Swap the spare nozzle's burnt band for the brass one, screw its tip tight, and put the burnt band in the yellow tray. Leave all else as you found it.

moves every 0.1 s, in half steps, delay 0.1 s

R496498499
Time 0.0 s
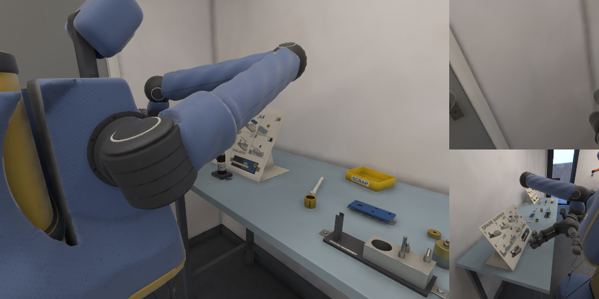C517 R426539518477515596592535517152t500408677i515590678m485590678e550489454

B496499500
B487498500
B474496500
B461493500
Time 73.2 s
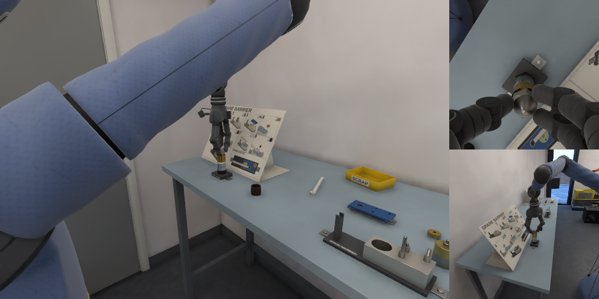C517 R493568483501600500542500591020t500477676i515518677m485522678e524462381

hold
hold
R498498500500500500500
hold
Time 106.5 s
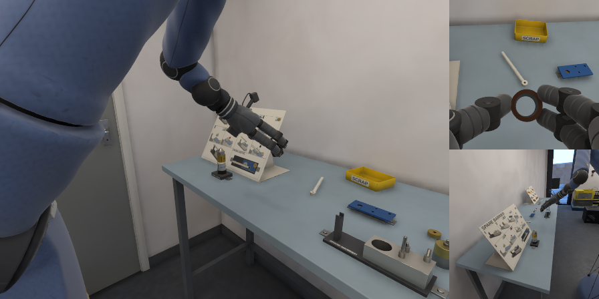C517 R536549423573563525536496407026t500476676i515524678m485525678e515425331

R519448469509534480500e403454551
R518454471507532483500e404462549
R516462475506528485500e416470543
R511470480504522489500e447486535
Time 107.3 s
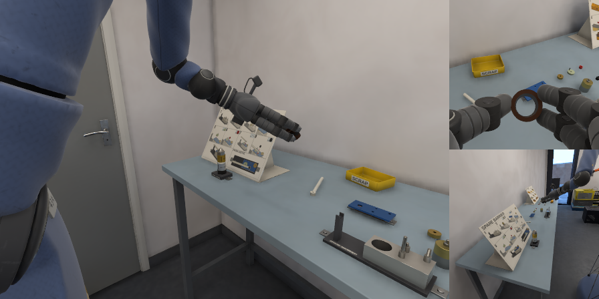C517 R543536413587549504504501400026t500476676i515524678m485525678e486411344

Rt500508497i500495499
Rt500509497i500494499m500492498
R500498502
R509502505
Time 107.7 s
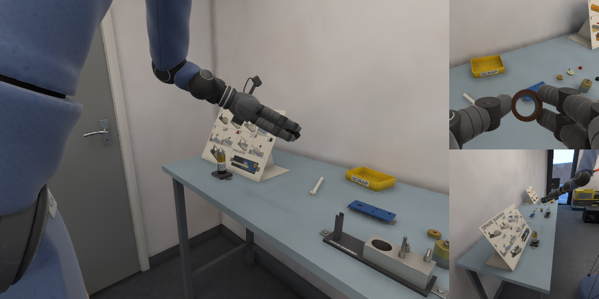C517 R543536413587549504504500400026t500476676i515524678m485525678e485411344

R524508512499496504500
R540514522497492507500
R559522529497488509500
R575526537498486510500e584536465
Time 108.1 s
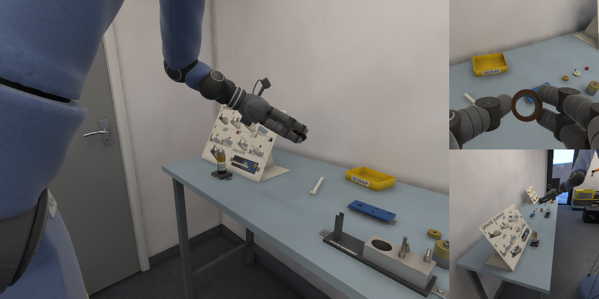C517 R550539417585552506507499400026t500476676i515524678m485525678e491414343

R583530542496484513500e589540460
R586530543496482513500e591546458
R586530543498482512500e589550460
R586530543498484512500e600564454
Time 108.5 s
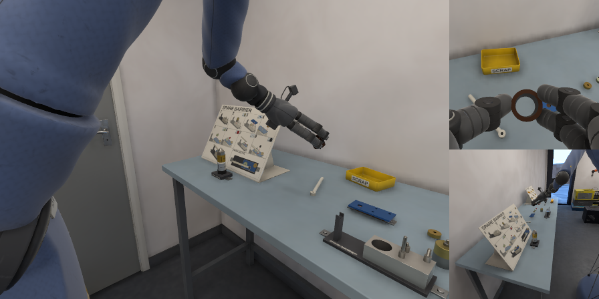C517 R571547427578561514520497402026t500476676i515524678m485525678e513424334

R584530544496484513500e627594444
R586532545496482515500e644622437
R590532543498482512500e637634441
R590532543498482512500e620640451
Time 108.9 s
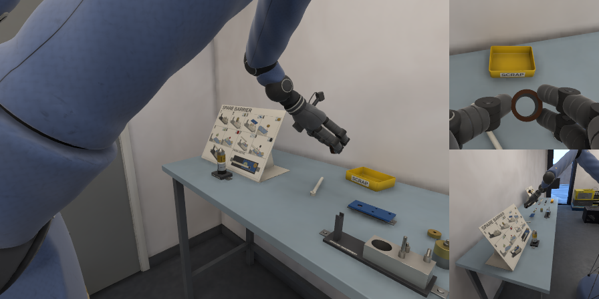C517 R587554436570569519530496405026t500476676i515524678m485525678e533440327

R588532545498484512500e594628467
R588530545498484512500e562596484
R588530547498482510500e552592496
R588528545498482510500e543584505
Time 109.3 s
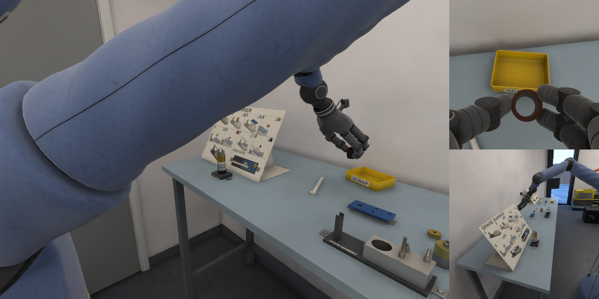C517 R609562447559577524542496409026t500476676i515524678m485525678e554468321

R588534543498482512500e531568519
R586534543498482514500e521554531
R573540537500484510500e517552534
R551546529501490506500e513548532
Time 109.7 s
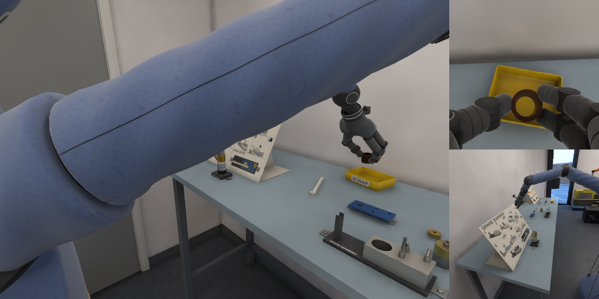C517 R626570454548583528552499414026t500476676i515524678m485525678e558477326

R529542516
R511528508502498500500
R500516502t500507498i500496499m500493498
Rt500505498i500497499m500494498
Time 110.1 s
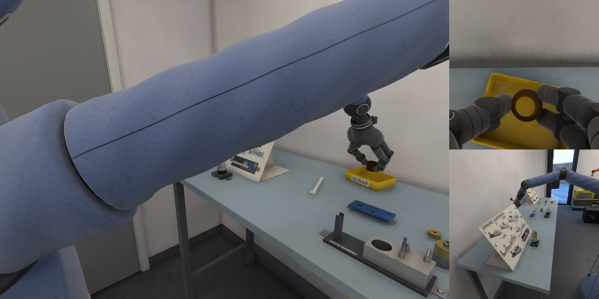C517 R632579457546584530555500416026t500476676i515524678m485525678e560485330

R496498501
hold
hold
hold
hold
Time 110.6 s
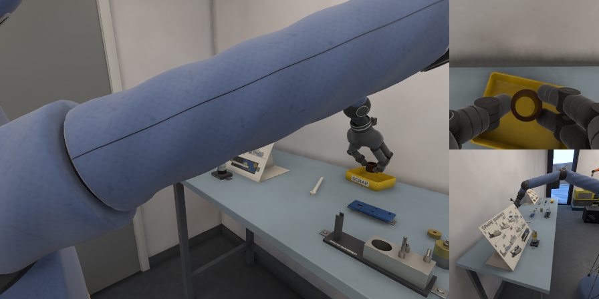C517 R632580458546584530555500416026t500475676i515524678m485525678e560485330

R496494501
hold
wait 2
R498504498
R498512498
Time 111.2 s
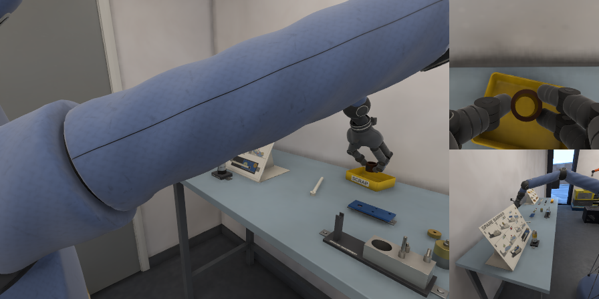C517 R632579458546584530555500416026t500475676i515524678m485525678e560485330

R498524500500498500500
R498532502
R498532500
R498522498
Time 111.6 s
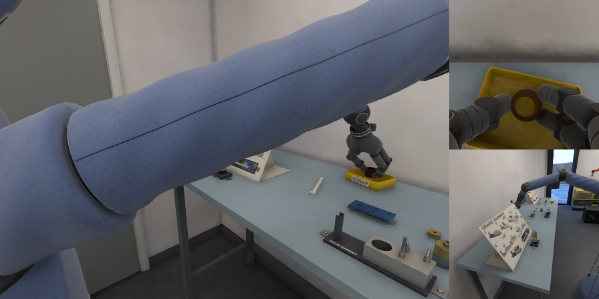C517 R632586458545584530555500417026t500475676i515524678m485525678e561488331

R496514499
R496510501t500505499i500498499m500496499
Rt500502500i500499500m500499500
R498500500t500499500i500501500m500501500
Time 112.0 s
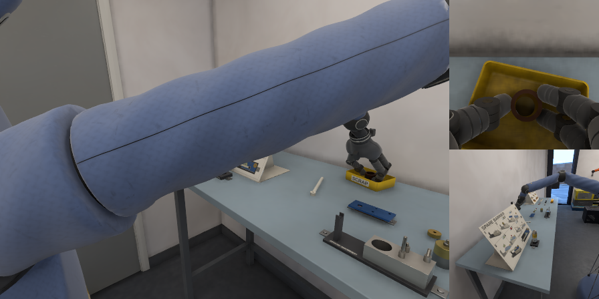C517 R632590458545584530555500417027t500475676i515524678m485525678e562490331

Rt500498500i500502500m500502500
Rt500497500i500503500m500503500
Rt500496500i500504500m500504500
Rt500497500m500504500
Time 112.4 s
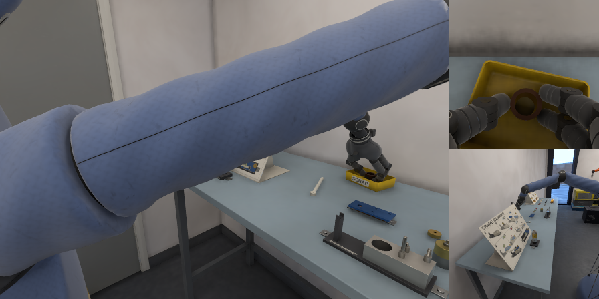C517 R632590458545584530555500417032t500473676i515527678m485527678e562490331

Rm500504500
hold
hold
R496486501
R496472501t500496500i500504500m500505500
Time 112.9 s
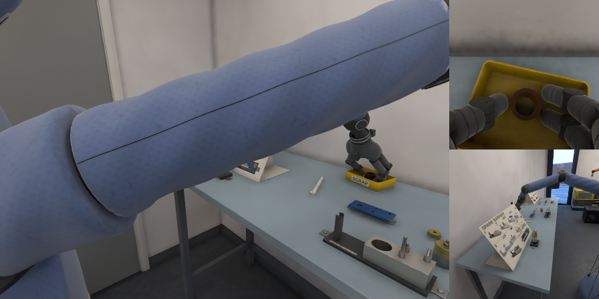C517 R632590458545584530555500417037t500470676i515529678m485531678e562490331

R496452501t500487500i500513500m500512500
R496434499t500482500i500518500m500516500
R487416492t500485500m500513500
R475408484
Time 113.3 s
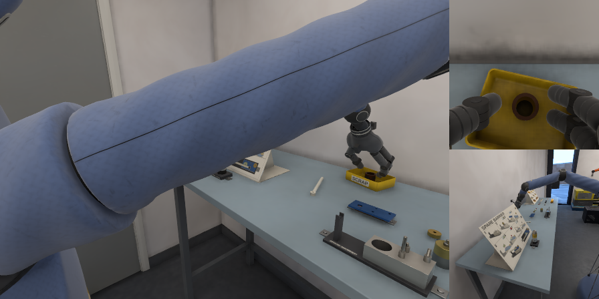C517 R632579457545584530555500417064t500456676i515543678m485543678e560484329

R457410468e487452468
R443422458498500500500
R443434458
R452448465
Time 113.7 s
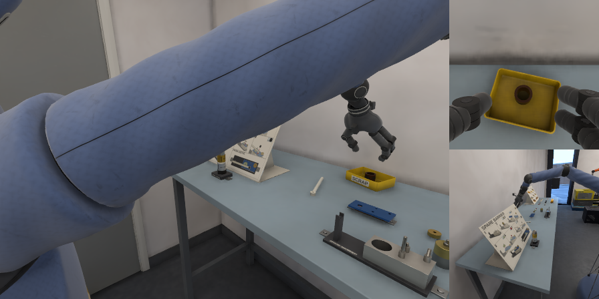C517 R622561450546583531555500417074t500451676i515547678m485548678e557474318

R464464477
R477476485
hold
R494494499
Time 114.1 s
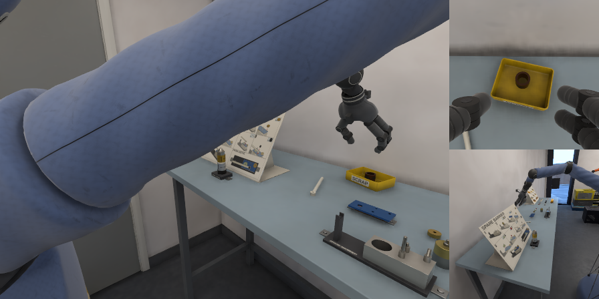C517 R616555446546584530555500417074t500451676i515548678m485548678e556471314

hold
hold
hold
hold
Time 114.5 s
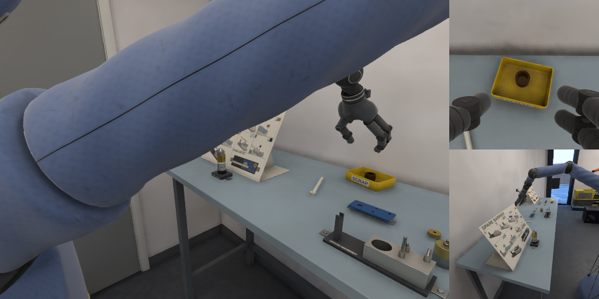C517 R616555446545584530555500417074t500451676i515548678m485548678e556471314

hold
hold
hold
hold
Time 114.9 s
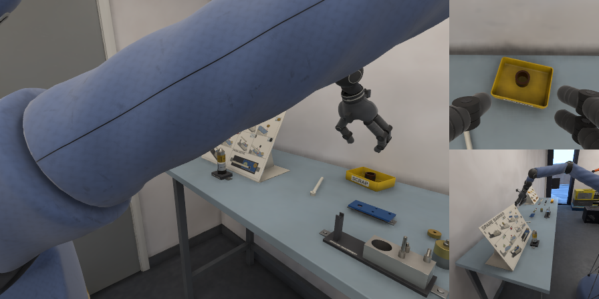C517 R616555446545584530555500417074t500451676i515548678m485548678e556471314

hold
